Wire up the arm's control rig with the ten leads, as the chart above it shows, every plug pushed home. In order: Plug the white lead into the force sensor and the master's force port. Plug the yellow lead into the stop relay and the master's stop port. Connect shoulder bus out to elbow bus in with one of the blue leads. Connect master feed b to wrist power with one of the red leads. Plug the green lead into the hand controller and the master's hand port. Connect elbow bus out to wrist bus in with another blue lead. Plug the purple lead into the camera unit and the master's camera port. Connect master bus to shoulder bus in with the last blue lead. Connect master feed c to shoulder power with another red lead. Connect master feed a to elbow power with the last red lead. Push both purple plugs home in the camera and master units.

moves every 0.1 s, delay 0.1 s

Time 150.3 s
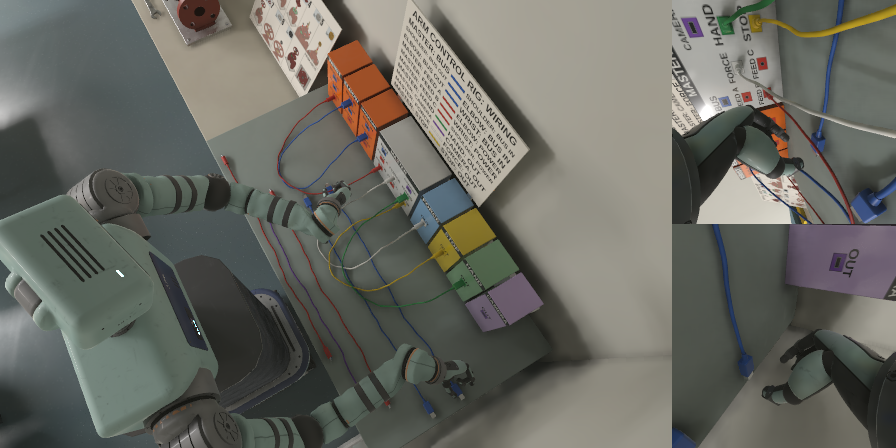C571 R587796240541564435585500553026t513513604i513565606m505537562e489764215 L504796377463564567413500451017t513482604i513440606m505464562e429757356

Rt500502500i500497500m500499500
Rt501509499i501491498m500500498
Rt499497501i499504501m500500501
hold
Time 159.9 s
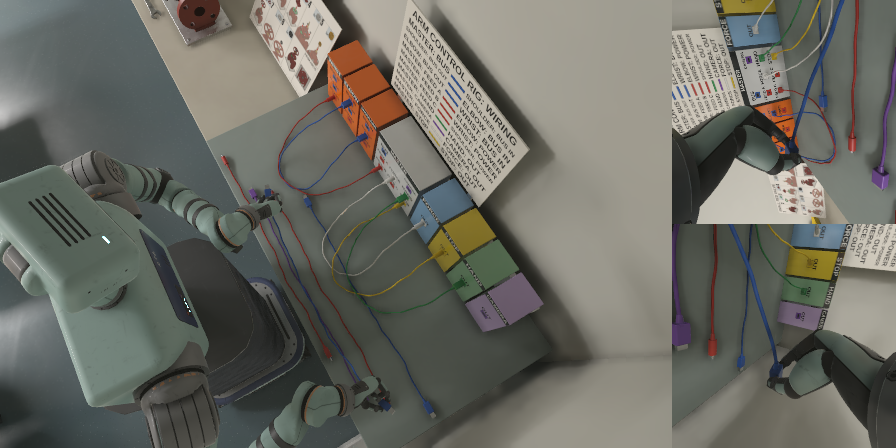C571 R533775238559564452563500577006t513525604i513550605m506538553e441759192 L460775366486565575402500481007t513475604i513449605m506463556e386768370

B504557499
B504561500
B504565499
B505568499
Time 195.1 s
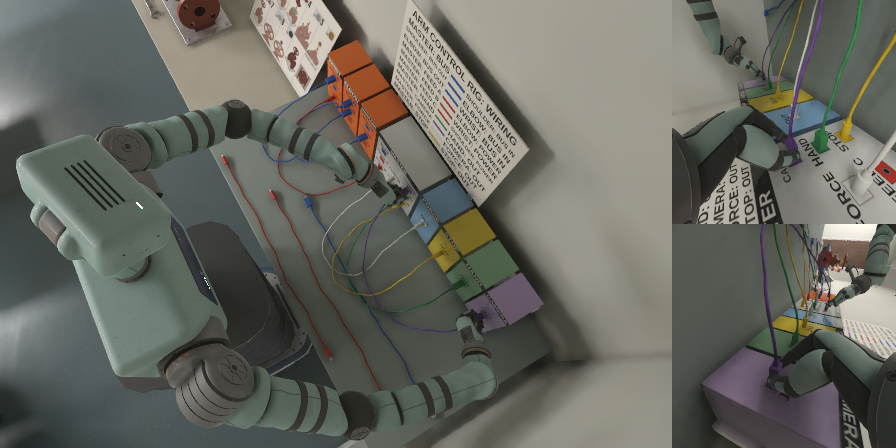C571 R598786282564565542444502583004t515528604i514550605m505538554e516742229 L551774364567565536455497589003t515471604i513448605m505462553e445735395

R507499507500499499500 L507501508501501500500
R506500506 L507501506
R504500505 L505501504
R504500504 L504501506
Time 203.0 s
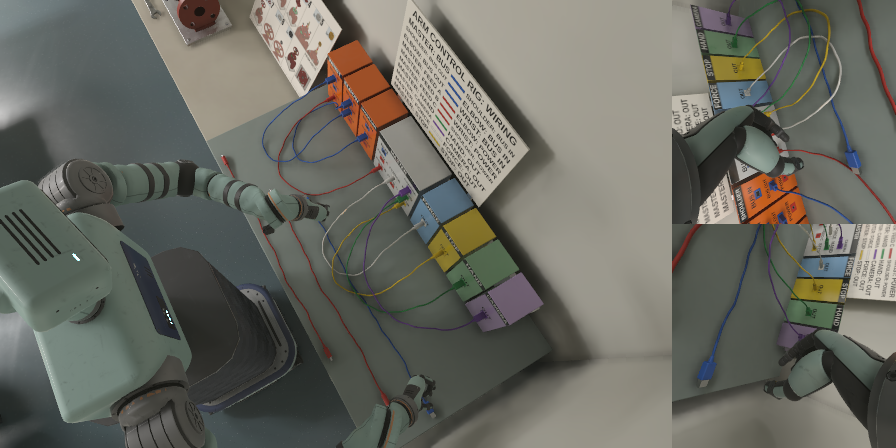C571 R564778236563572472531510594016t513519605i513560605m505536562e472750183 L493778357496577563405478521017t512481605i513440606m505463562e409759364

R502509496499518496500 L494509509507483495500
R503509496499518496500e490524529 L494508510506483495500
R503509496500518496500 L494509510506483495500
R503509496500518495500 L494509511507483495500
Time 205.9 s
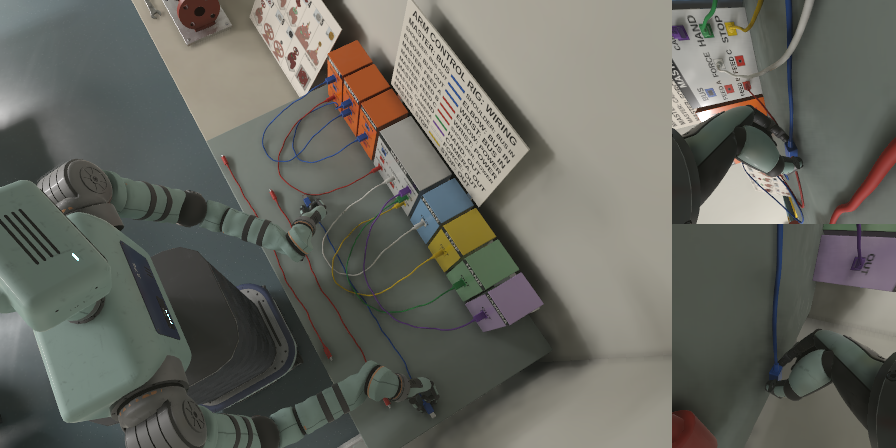C571 R567807230539564434586500551013t513521605i513557606m505537562e465767214 L487807367463564567412500452014t512479605i513442606m505463562e413764347

Rt500505500i500493500 Lt500494500i500506500
Rt500502499i500497499 Lt500495500i500506500
Rt501506498i501493497m500500499 Lt500498499i500503499
Rt501510497i502490496m500500497 Lt501495498i501507498
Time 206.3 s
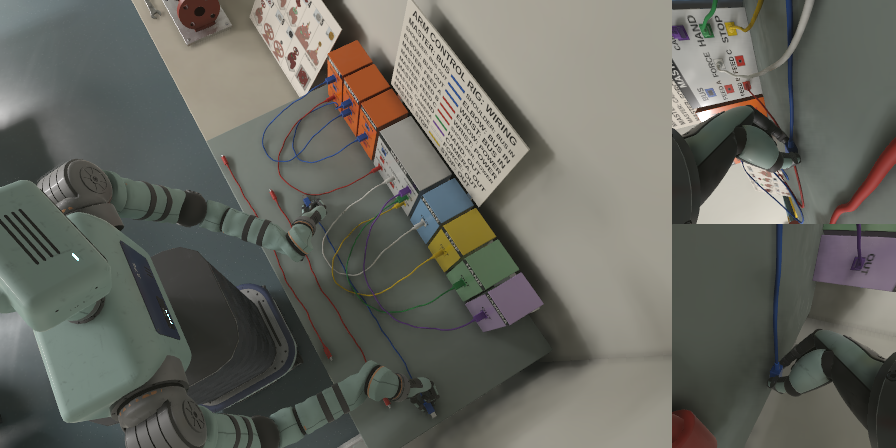C571 R567807230539564434586500551006t513525605i513552606m505537562e465767214 L487807367463564567412500452006t512474605i513448606m505463562e413764347

Rt501512496i502489496 Lt501490496i502510496m500500497
Rm500500497 Lt502488496i502511496
Rm500500497
Lt501488497i502511497m500500497
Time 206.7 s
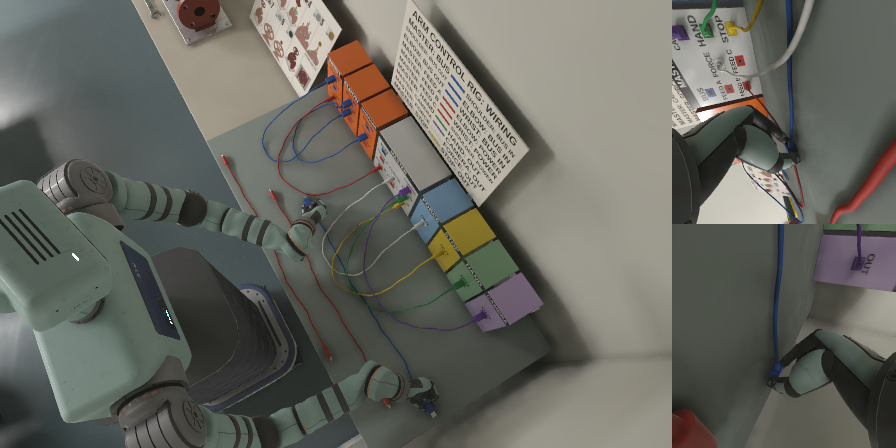C571 R567807230539564434586500551005t513526604i513551605m506537559e465767214 L487807367463564567412500452005t513473604i513449605m505463560e413764347

Rm500500497 Li502512496
Lm500500497
hold
Rm500500498
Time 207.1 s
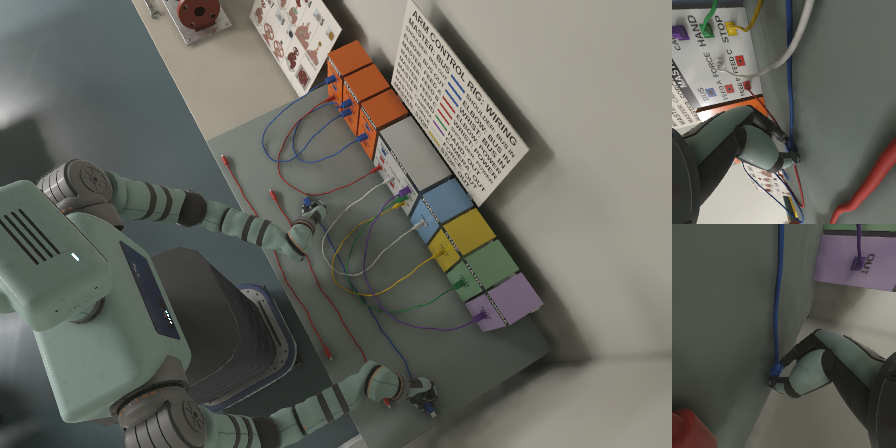C571 R567807230539564434586500551005t513527604i513551605m506537556e465767214 L487807367463564567412500452005t513473605i513449606m505463557e413764347

R498492500 L498493500m500500498
R497481500500499500500 L497482500
R491471498500498500500m500500498 L494471496500502500500
R483463496500497500500 L488463491500504500500m500499498e487505504
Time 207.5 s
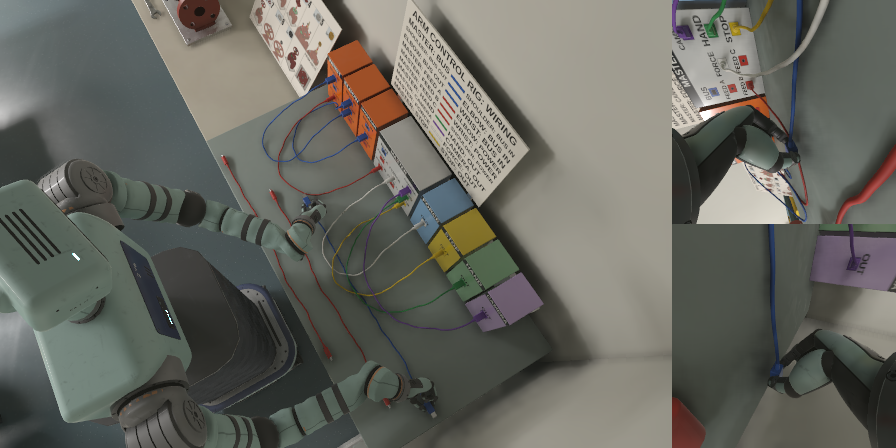C571 R566802230539565435586500552005t513527604i513551605m506537554e463768212 L487802367463564567412500452005t513473605i513449606m505463555e410765348

R475460493500494500500 L481460486500506500500e482507503
R469462491500491499500 L476462481500508500500e478508499
R465465488499489499500 L472466476501510500500e475508498
R461469487499487500500 L469470474501513500500
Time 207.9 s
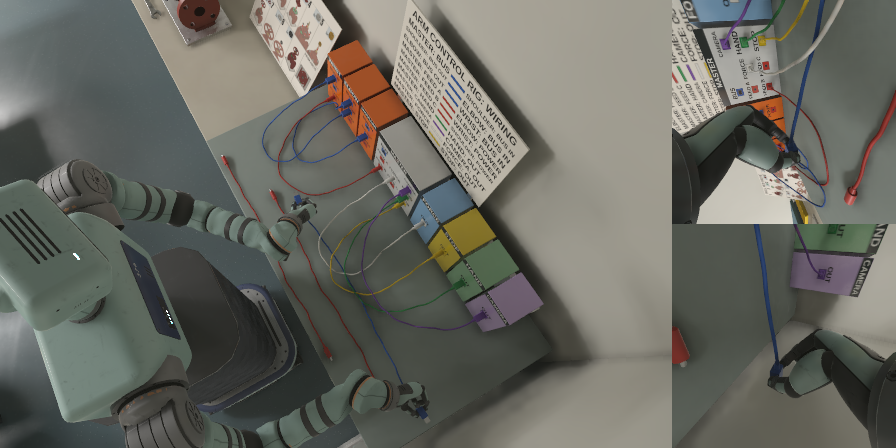C571 R557787227545565439581500559005t513527604i513551605m506537553e456768205 L480787361470565570408500461005t513473605i513449606m505462553e403767348

R463475488500487500500 L471475476501513500500
R470480490500489500500 L476480481501510501500
R480487494500493500500 L484487488501506501500
R492494498 L493494495
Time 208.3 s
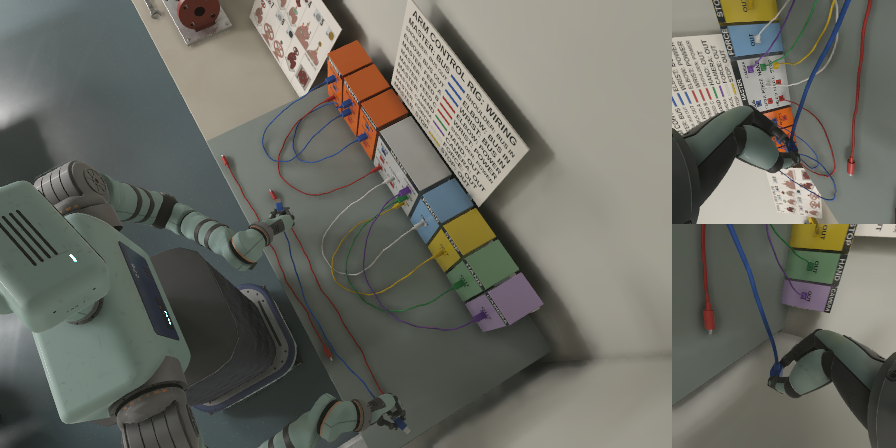C571 R541776222557564449567500574005t513527604i513551605m506537553e442763187 L468776350485565575402500480005t512473605i513449606m505462553e392770348

L499498500500501500500
R500498501499500501500
hold
R499498500500500500500 L499499500500499500500
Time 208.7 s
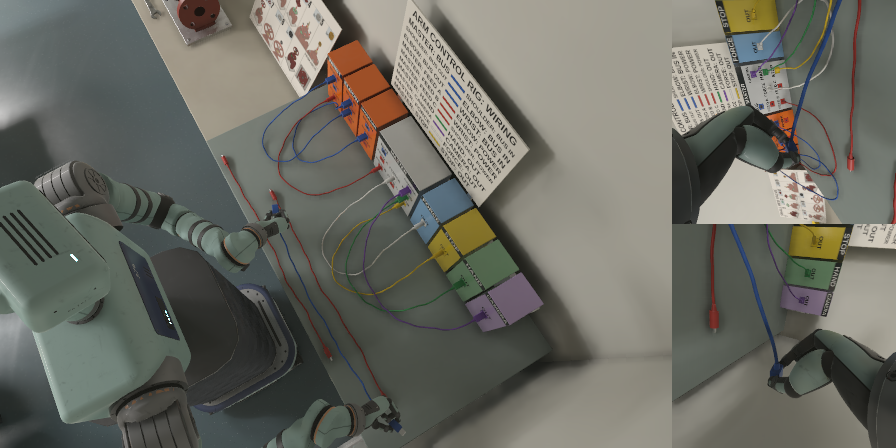C571 R540775222557564449566500575005t513527604i513551605m506537553e442763187 L467775349486564575402500482005t513473605i513449606m505462553e391770348

hold
hold
hold
hold
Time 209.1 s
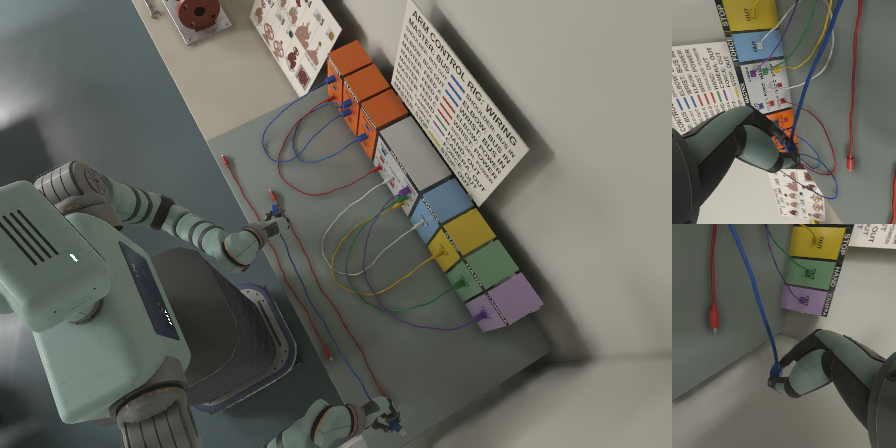C571 R540775222557565449566500575005t513527604i513551605m506537553e442763187 L467775349485564575402500481005t513473605i513449606m505462553e392770348

hold
R499499501
hold
hold
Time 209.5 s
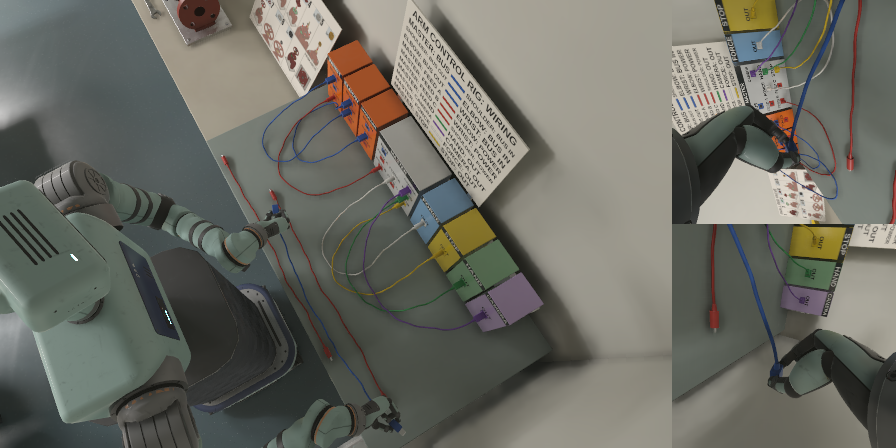C571 R540775222557565449566500575005t513527604i513551605m506537553e442763187 L467775349485564575402500481005t513473605i513449606m505462553e392770348

hold
hold
Lt502488496i501511496
hold
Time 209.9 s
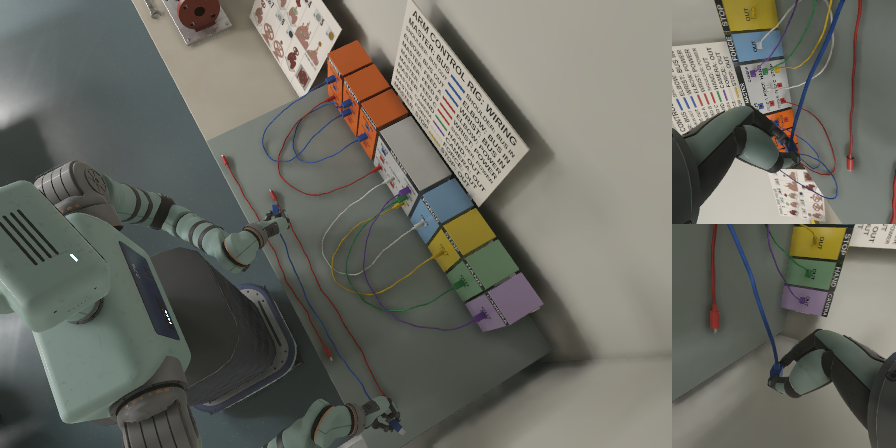C571 R540775222557565449566500575005t513527604i513551605m506537553e442763187 L467775349485564575402500481005t512473605i513449606m505462553e392770348

hold
hold
hold
hold
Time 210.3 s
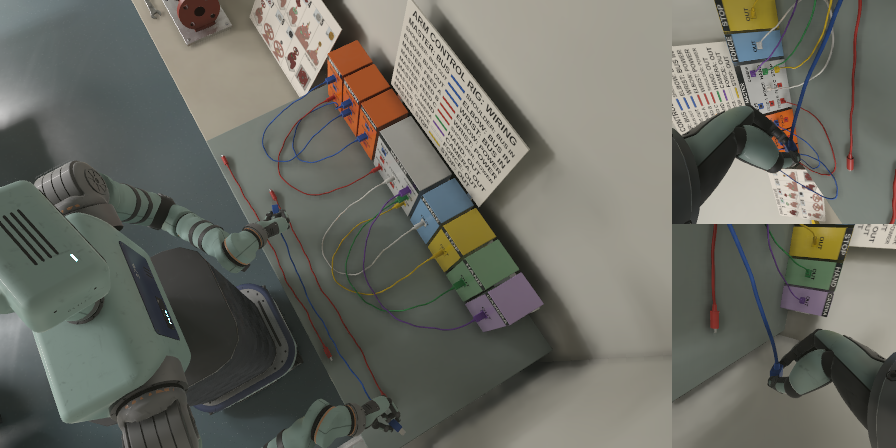C571 R540775222557565449566500575005t513527604i513551605m506537553e442763187 L467775349485564575402500481005t513473604i513449605m505462553e392770348

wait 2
B501506500
B504519500
B508532500
B511543500
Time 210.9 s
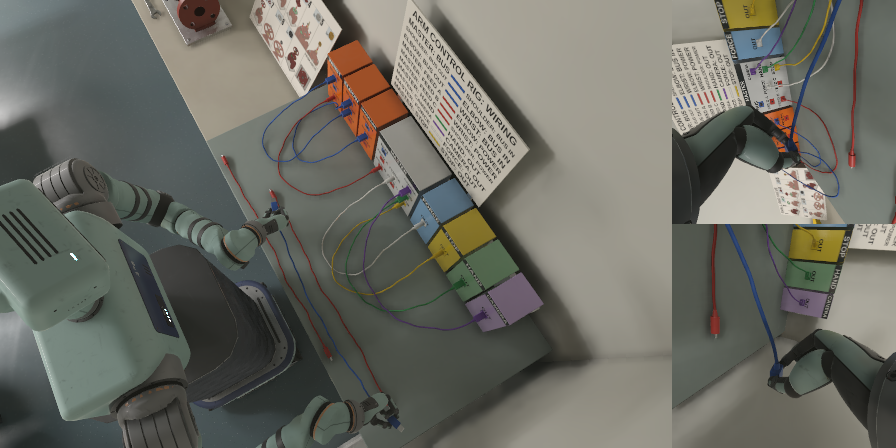C571 R539776225557565450566500575005t513527604i513551605m506537553e441763191 L466775353485564576402500481005t513473604i513449605m505462553e390770351

B513551500
B514556500
B514557500
L500498497 B513553500
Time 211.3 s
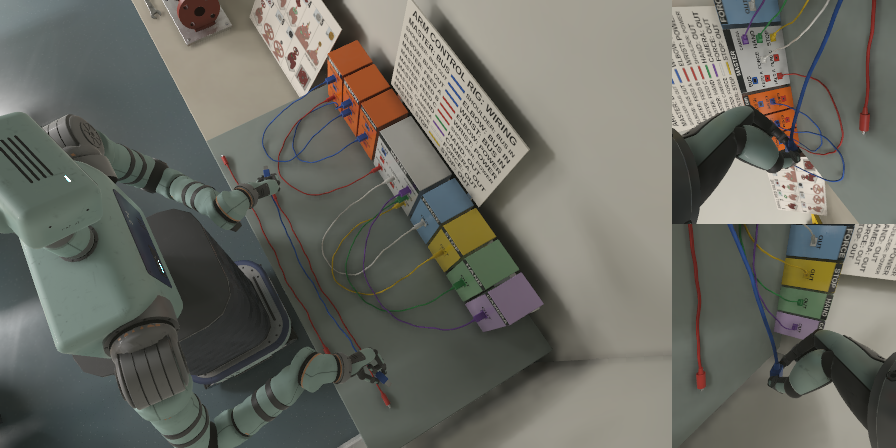C571 R532775251557564449566500575005t513527604i513551605m506537553e436763212 L459775378485565575402500481005t513473604i513449605m505462553e384770373

B512546500
R500499497 B509536500
B506524500
hold
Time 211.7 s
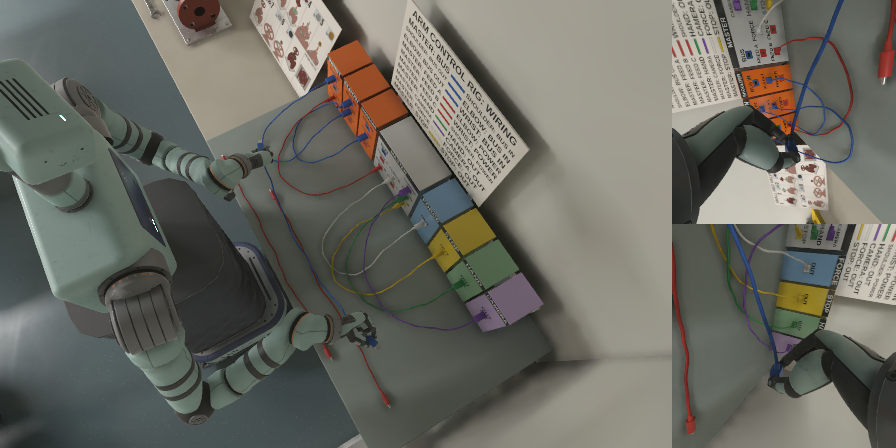C571 R527775270557564449566501575005t513527604i513551605m506537553e430763232 L454776397486565575402500481005t513473604i513449605m505462553e379770393

hold
hold
hold
hold
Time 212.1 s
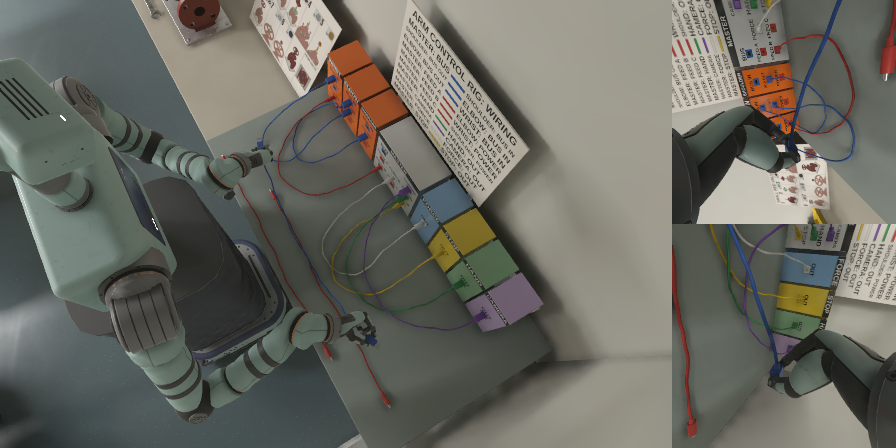C571 R528776268557565449566500575005t513527604i513551605m506537553e430763234 L455775396485564575402500481005t513473604i513449605m505462553e379770395

hold
hold
hold
hold
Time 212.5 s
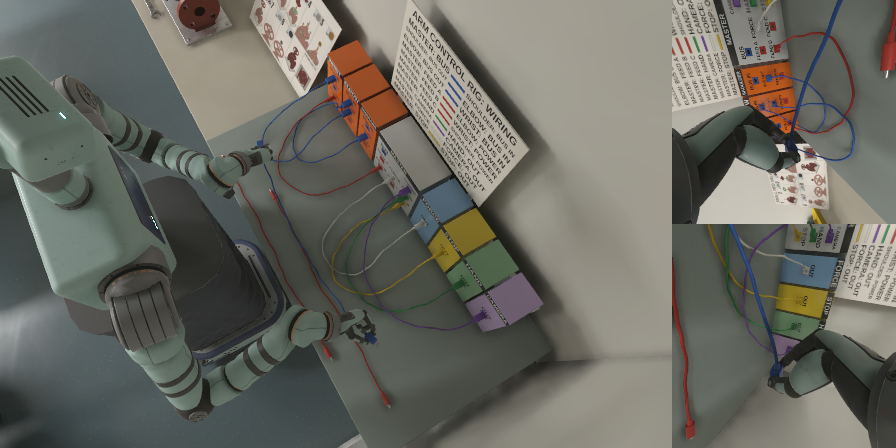C571 R527775270557564449566500575005t513527604i513551605m506537553e430763235 L454775397485565575402500481005t513473604i513449605m505462553e379770395

hold
Lt500489497i502512496
hold
hold
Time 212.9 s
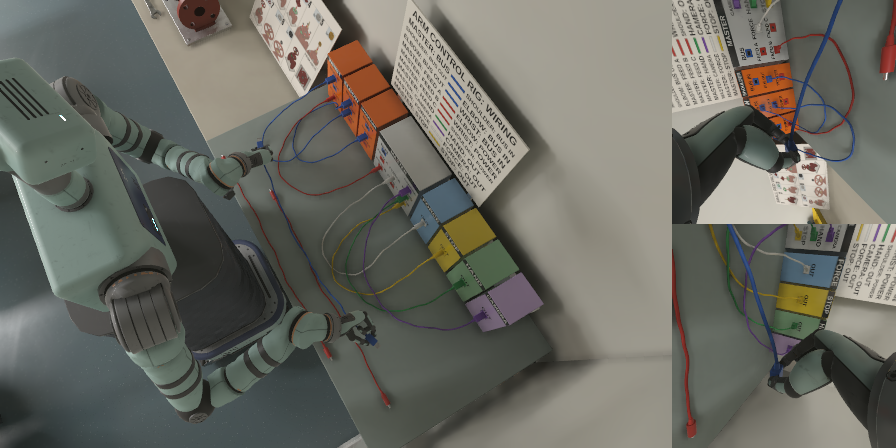C571 R527775269557565449566500575005t513527604i513551605m506537553e430763234 L454775396485564575402500481005t513473604i513449605m505462553e379770395

R500497512500497500500 L505497505498503502500
R502496525500493500500 L512496510496507504500
R504495536500490500500 L518494515495511506500
R505494544500488499500 L521493519493513507500
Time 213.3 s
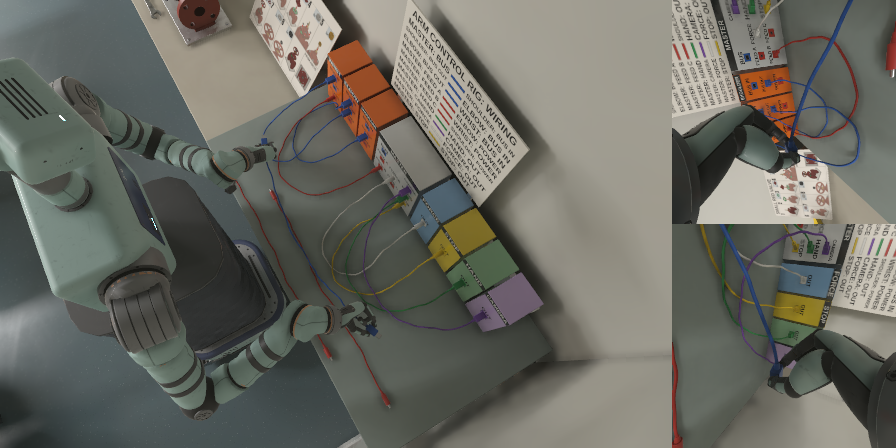C571 R528775277560565453561500579005t513527604i513551605m506537553e432763236 L458775399488567574401495488005t512473604i513449605m505462553e380769398

R505493547500487499500 L523493521492513507500e516487527
R505493548501487500500 L524493520493514508500
R504493548501486500500 L524493520493514508500
R504493547500486500500 L523492519493514507500
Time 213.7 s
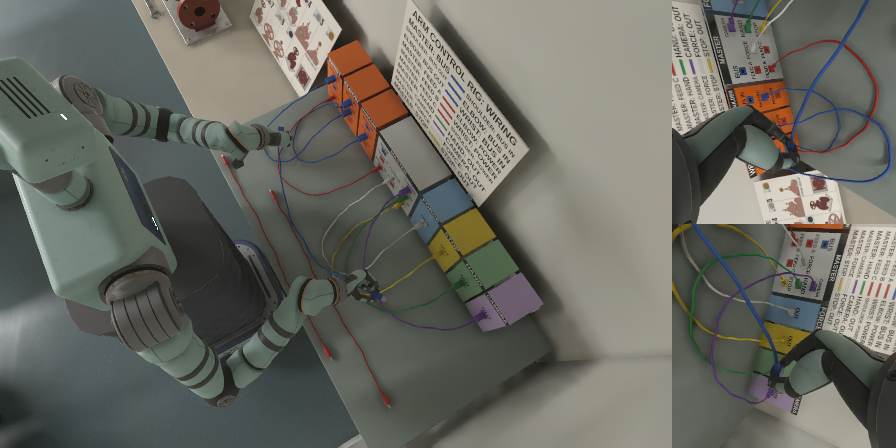C571 R531773298569564466545500589005t513527604i513551605m506537553e442765242 L469772408494573568402483510005t512473604i513449605m505462553e388764408

R504493547500486500500 L522492516493515506500
R502494547501486500500 L522494513494515505500
R498495547501485499500 L522496508497515501500
R495497546501484499500 L520497502499516498500
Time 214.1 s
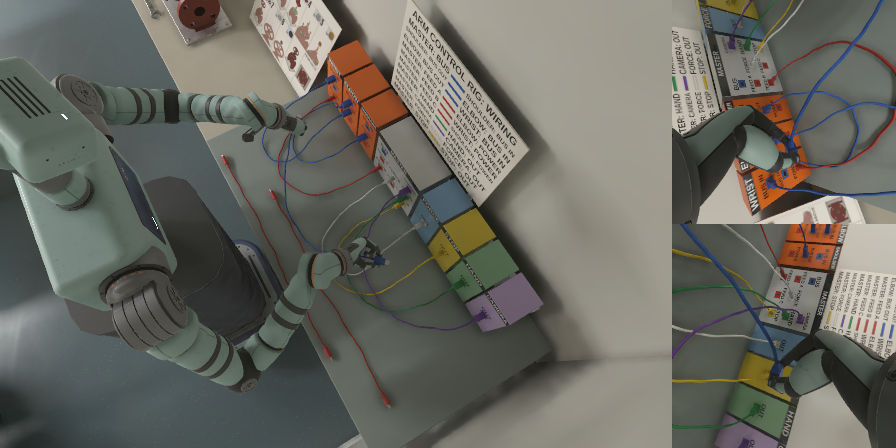C571 R533771319575564480525500597005t513527604i513551605m506537553e453764249 L480770414501579562409476533005t512473604i513449605m505462553e395756417

R493498546501483500500 L519498497500517497500
R491498546501483500500 L520499495500518496500
R490498546501483500500 L520499495500518496500
R490499547501483500500 L520500495500518496500
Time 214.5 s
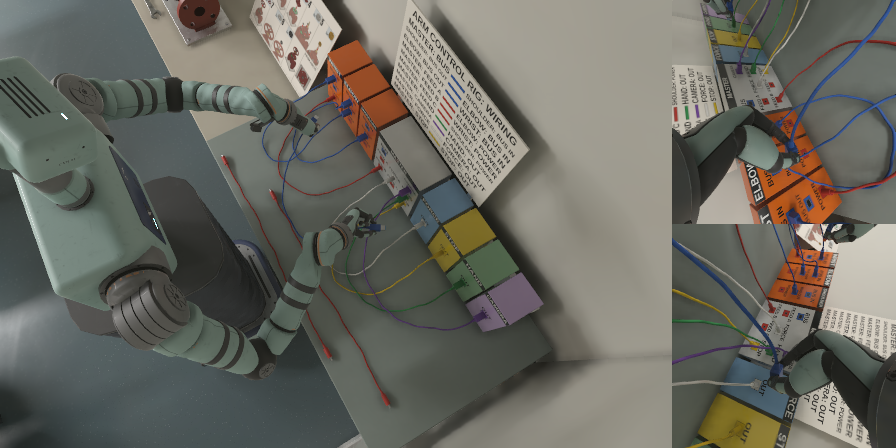C571 R529770343578563502498500600005t513527604i513551605m506537553e464761258 L491770413523578558421480558005t512473604i513449605m505462553e398750424

R491499547501483500500e520491522 L520501494500517495500
R491499547501483500500e520490523 L521500494500517494500
R492499547500483500500e522486524 L522500493499516492500
R494500546500482500500e524484526 L522502491499515490500
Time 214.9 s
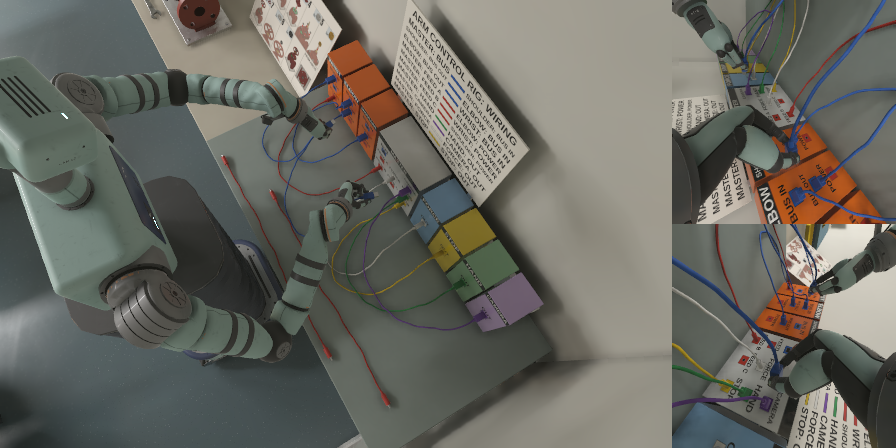C571 R526771365575563521473500596005t513527604i513551605m506537553e473756268 L502770410543575550436486576005t512473604i513449605m505462553e401746426

R496501545501483500500e524481527 L523503489498514489500
R499502543501484500500e522480528 L523504490498512490500
R503503535501488500500e518481526 L521505494499509492500t502488496
R506504524501492500500e513484521 L517506498499507494500
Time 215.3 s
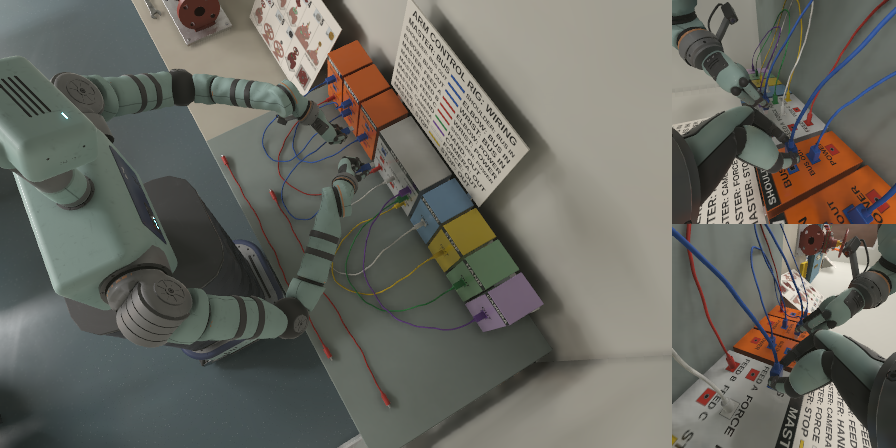C571 R526772382569562536454500589005t513527604i513551605m506537553e480750277 L512772407560570540448496586005t512473604i513449605m505462553e404745425

R507504514 L512505500
R506503506 L508504501
L503502501
R500499499
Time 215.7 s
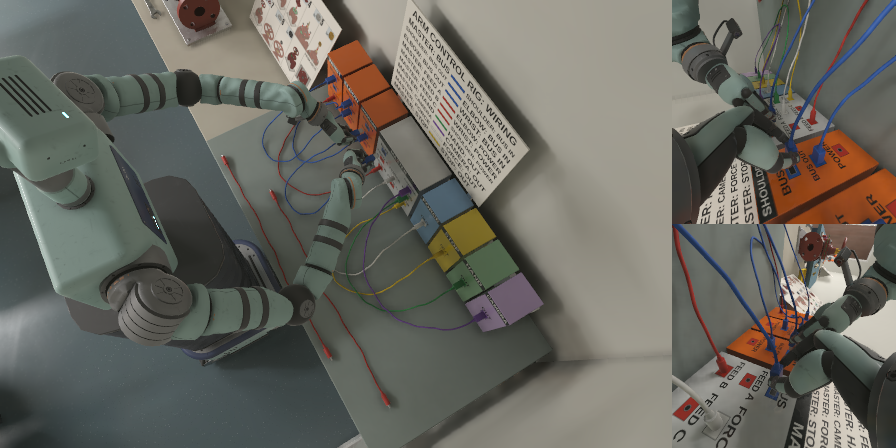C571 R529774388568562540450499586005t513527604i513551605m506537553e484746284 L518774408564568536452498588005t512473604i513449605m505462553e408744423

hold
hold
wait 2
Rt502510497 L499499498
hold
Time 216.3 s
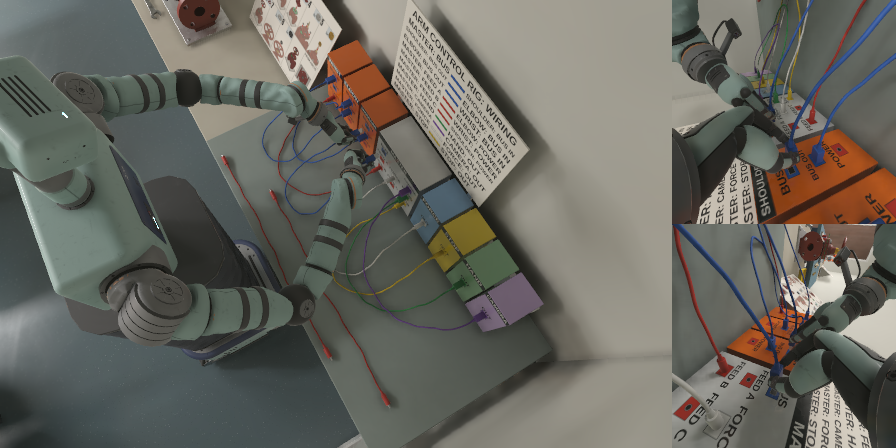C571 R529774388568562540450499586005t513527604i513551605m506537553e484746284 L518775408564568536452498588005t512473604i513449605m505462553e408744423

hold
L499498499
hold
hold
hold
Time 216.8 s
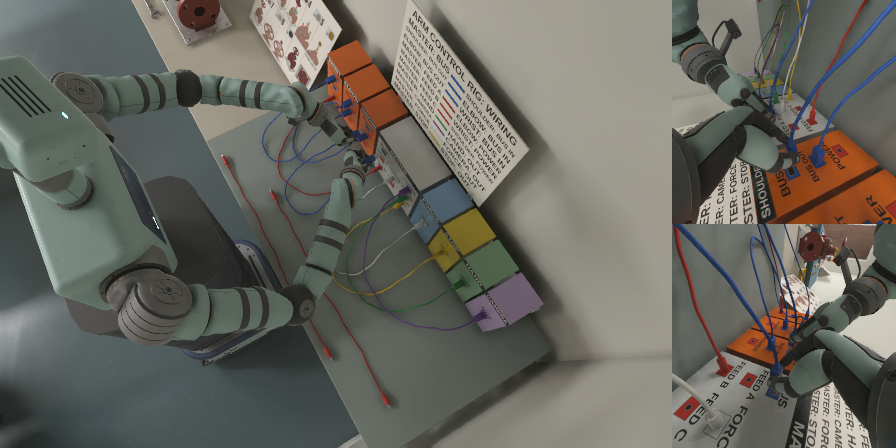C571 R529774388568562540450499586005t513526604i513551605m506537553e484746284 L518775407564568536452498588005t512473604i513449605m505462553e408744423

R502498502499500501500 L502498501499499499500
R505498504499499502500 L504498503499498498500
R506498505499499503500 L505498504499498497500
R507499505498500503500 L505498505499498497500
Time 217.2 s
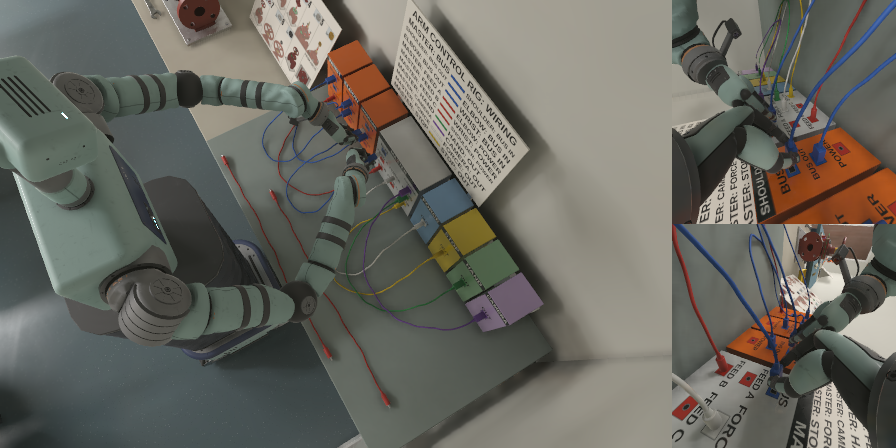C571 R530775389566564540449499586005t513526604i513551605m506537553e485744286 L519775409565567537451500587005t512473604i513449605m505462553e409744422

R505498504499500502500 L504497503
R503498502 L503498502
R503497502 L502498501
R502498501 L502497500
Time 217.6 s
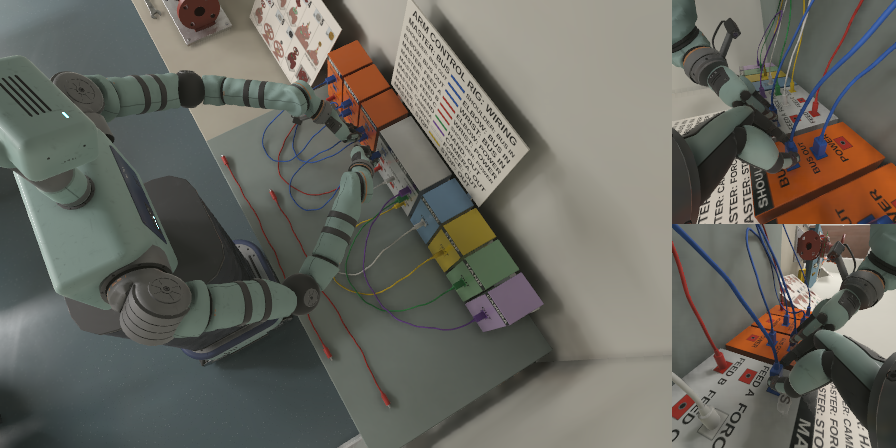C571 R533775391564566539449499586005t513526604i513551605m506537553e486741289 L521775410565566537450502586005t513473604i513449605m505462553e410743422

hold
hold
hold
hold
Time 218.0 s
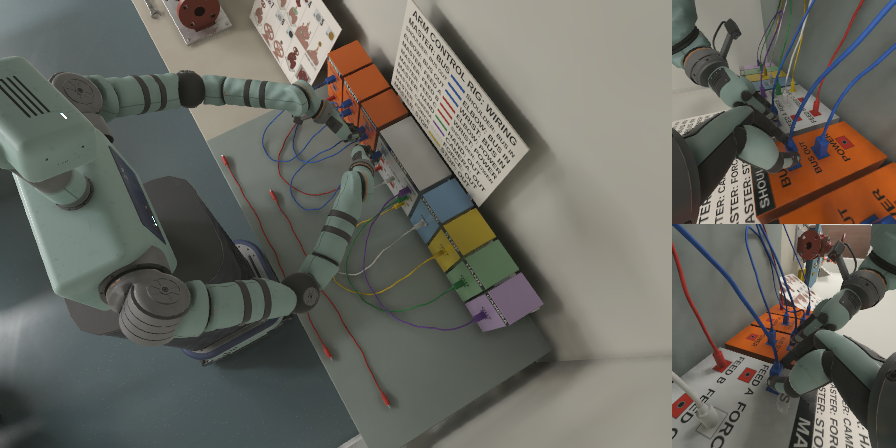C571 R533775391564566539449499586005t514526604i513551605m506537553e486741290 L522774410565566537450502586005t513473604i513449605m505462553e410743422

R502499501499500500500t500514496i502487496 L501499501t501486496i502515495
R504499501499499500500t501524490i504477489m500500501 L503499503500501500500t503476490i505524489m500500501
R504498502499499499500t503532484i506469483 L504499504501501501500t504467484i507532482
R505499502499499499500i506469482 L504500504501501501500t503467483
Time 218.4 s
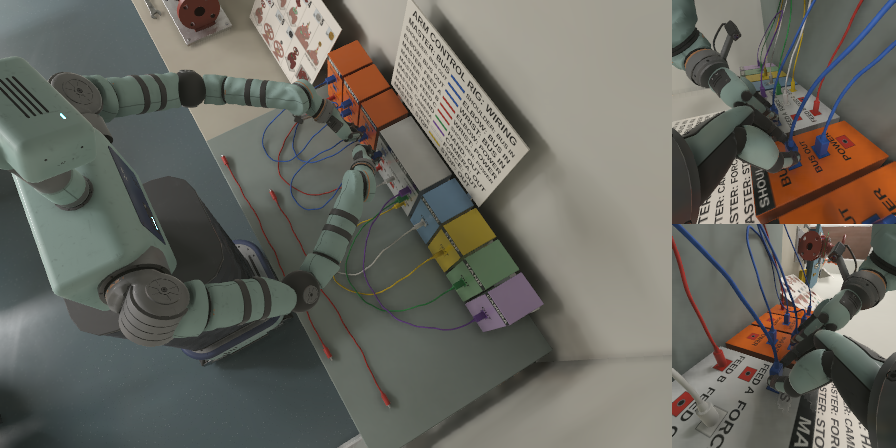C571 R534774391564566539448499585004t514527604i514551605m506537553e487740291 L522774411566566537450501587004t514473604i513449605m505462553e411742422

R506500502499498499500m500500499 L505500504501501501500m500500499
R506499503499499499500 L505500505502501501500
R507500503498499499500 L506500505
R508500503 L507501506501501500500
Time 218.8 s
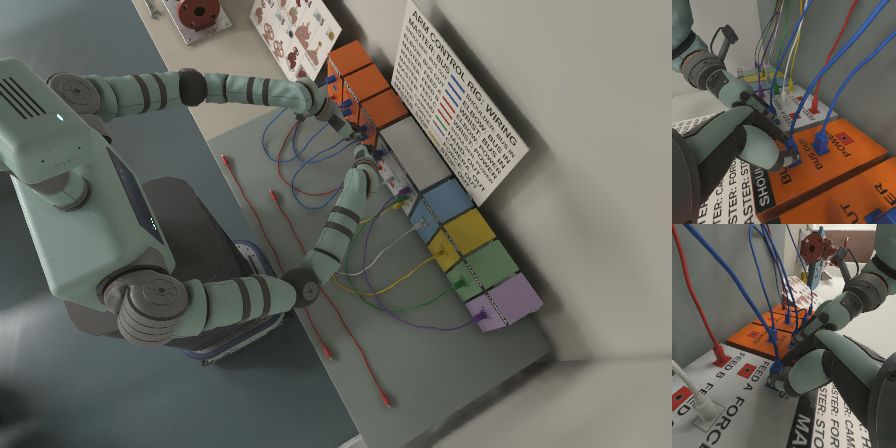C571 R535774392564566539446502584003t515528604i514551605m506537553e487738293 L523774411565566537452499588003t515471604i513449605m506462553e414740421

R509501504499499499500 L508501507501501501500
R510501505499499499500 L509501507502501501500
L508502505
R506500503
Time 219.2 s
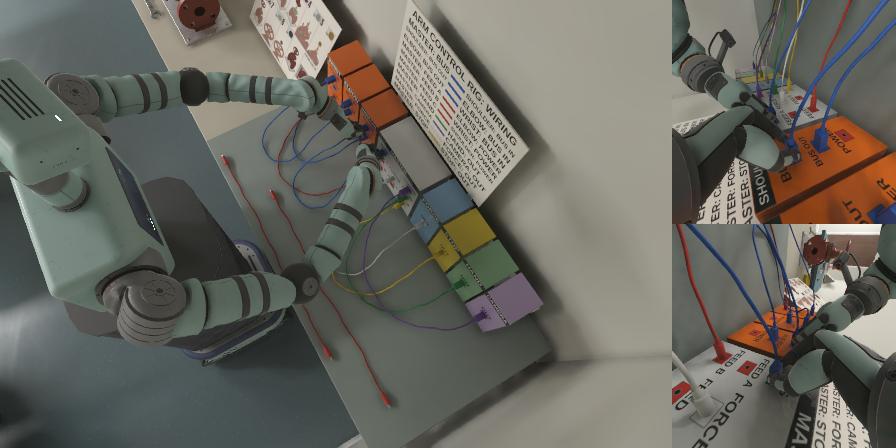C571 R536774392564566540445504583003t517528604i514551605m506537553e488737295 L524774412565566537454497589003t516472604i513449605m506462553e415739421

R507501502 L506501505
R507501501 L505501506
hold
R507501503 L506501505
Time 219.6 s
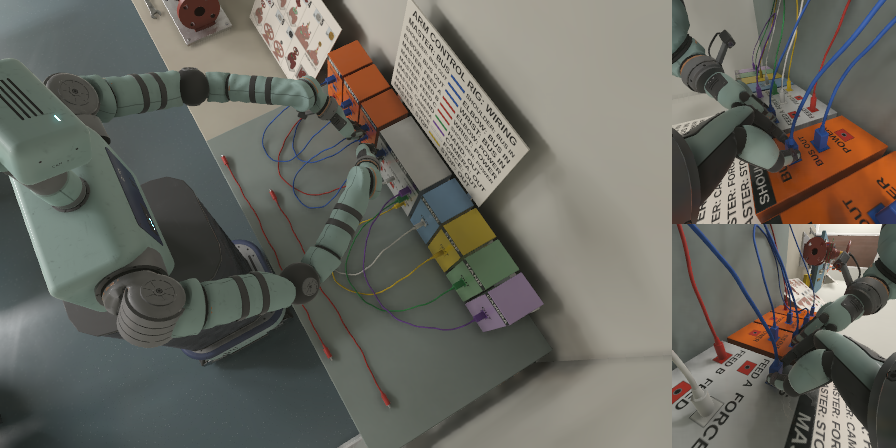C571 R536774392564566540445504583003t516528604i514551605m506537553e488737295 L524774412566566537454497589003t516471604i513449605m506462553e415739421

hold
R506501502 L506501504
R502500501502503501500 L503501502497497499500
R498500500504505503500 L499500499495495497500
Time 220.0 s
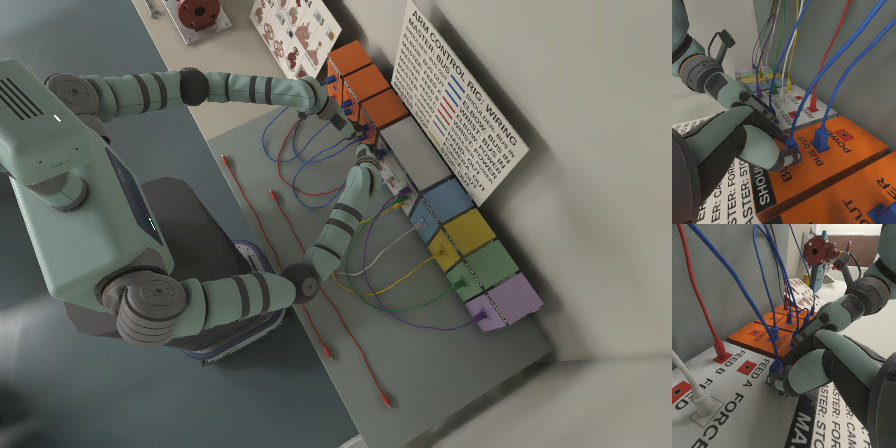C571 R536774392564566539446502584003t516528604i514551605m506537553e488737294 L524774412565566537452499588003t515471604i513449605m506462553e415739421

R497499500 L499500498497496498500
R497499499502501501500 L498499498
hold
hold
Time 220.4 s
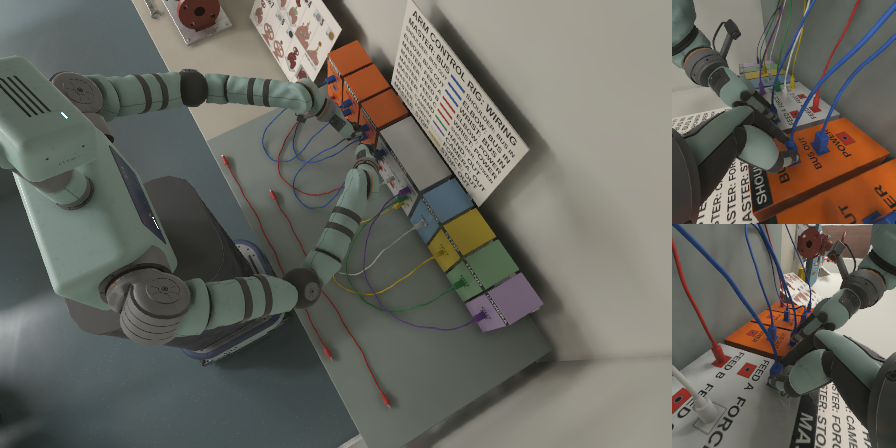C571 R536775392564566540449498586003t514528604i513551605m506537552e487739292 L524775412565566537449502586004t513472604i513449605m506462553e412741421

Lt505468483
hold
Rt503524490i505476489 Lt504475489i505525488
Rt501509497i501491497 Lt501491497i501509497
Rt500499500i500501500 Lt500501500i500499500
Rt500499500i500501500 Lt500501500i500499500
Rt500499500i500502500 Lt500501500i500498500
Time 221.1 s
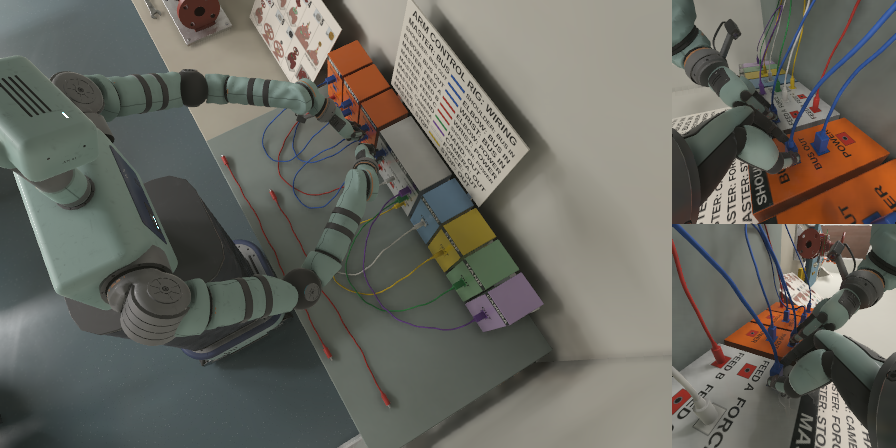C571 R536775392564566540448498586006t514526604i513552605m506537552e487739292 L524775412565566537449502586007t513474604i513448606m506462553e412741421

Rt500499500i500502500 Lt500501500i500498500
Rt500495500i500506500m500500502 Lt500505500i500495500m500500501
Rt500493500i500506500m500498503 Lt500507500i500494500m500500502
Rt500495500i500504500m500500506 Lt500506500m500501506
Rm500501506 Lt500502500i500498500m500500505
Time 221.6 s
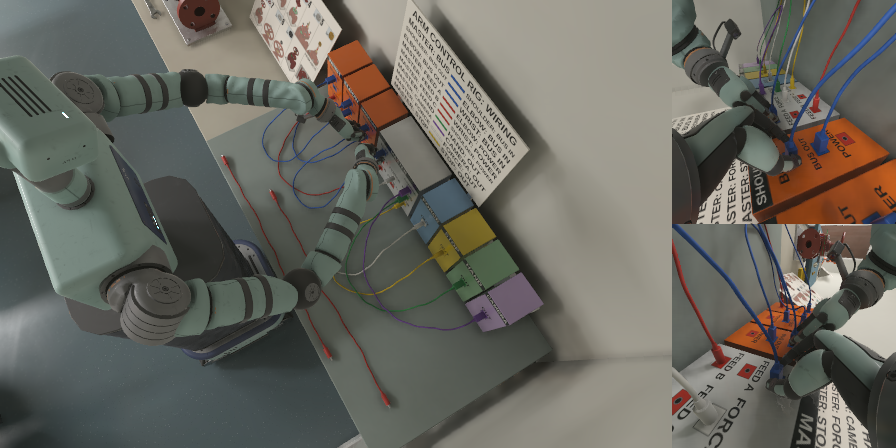C571 R535775392564566540449498586013t513521604i513557605m506537554e487739292 L524775412565566537449502586013t512478604i513443606m506462553e412741421

Rm500500505 Lm500500505
Rm499500504 Lm500500505
R497497499 L498498499m500501503
R490493494t500501500 L490494495m500501503
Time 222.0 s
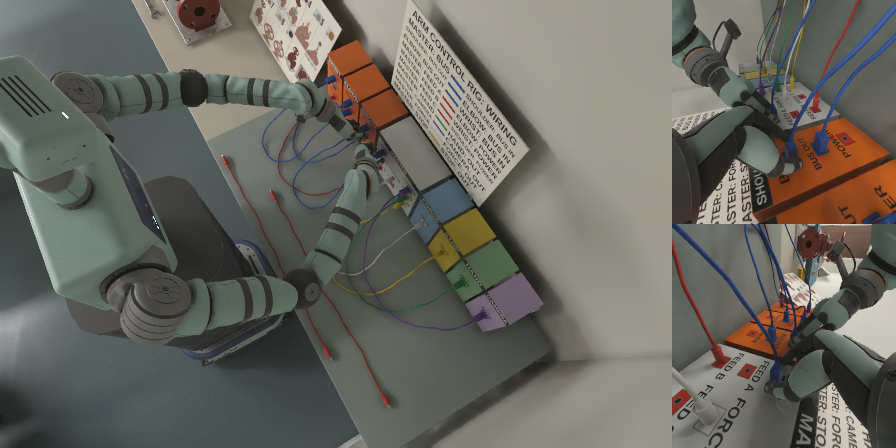C571 R535775392564566540449498586016t513519604i513559605m506536560e487739292 L524775412565566537449502586016t512481604i513441606m506463560e412741421

R480490489m500500501 L481490489
R470488483 L471488483
R464488478 L463488480
R462489476500500500500 L460489480
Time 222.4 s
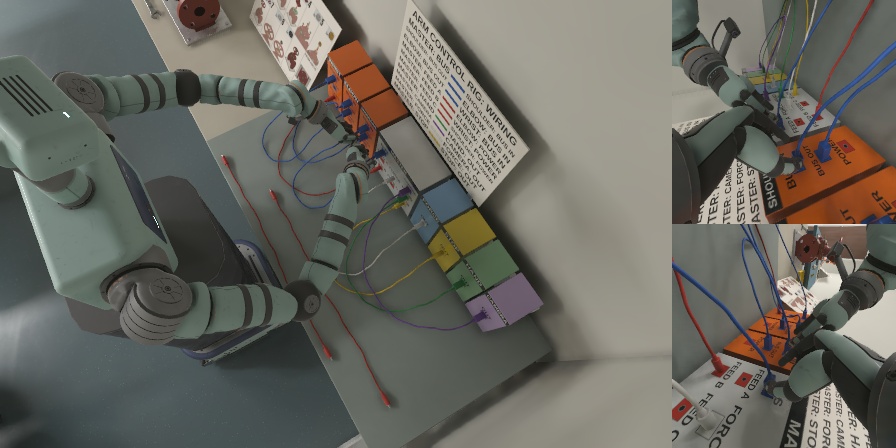C571 R528772388564566539449498586015t513520604i513559605m505536562e486743284 L516772407565566537449501586015t512480604i513441606m506464562e406745424

R464489475 L460490483
R471490478 L466490487
R479492482 L474492491
R489496490 L486496496
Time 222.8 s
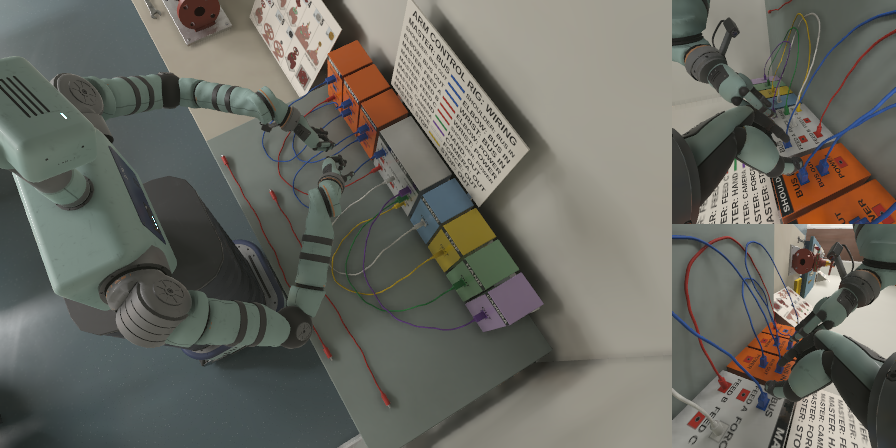C571 R513767377564566539449498586015t513520604i513559605m505536562e482748271 L500767400565566537449502586015t512480604i513441606m506464563e393750426

R497498497
hold
hold
hold
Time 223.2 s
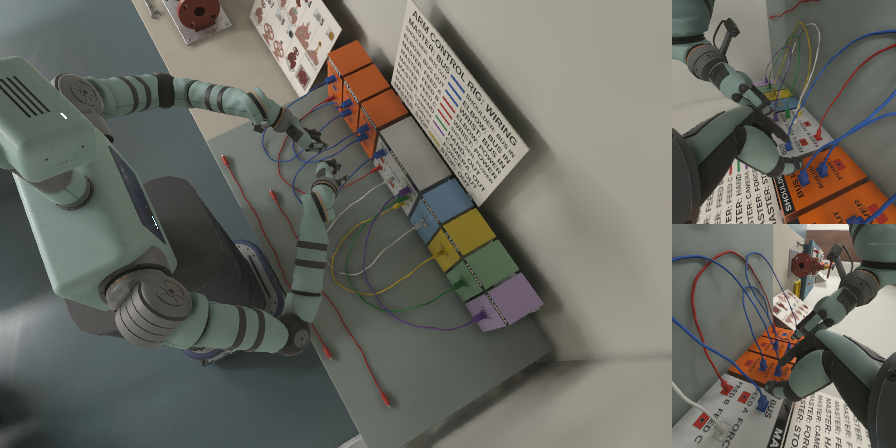C571 R510766375564566539449498586015t513520604i513559605m505536562e482748269 L497767399565566537449502586015t512480604i513441606m506464563e391751426

L498498499 B497495500
B493486500
B488476500
B483466500
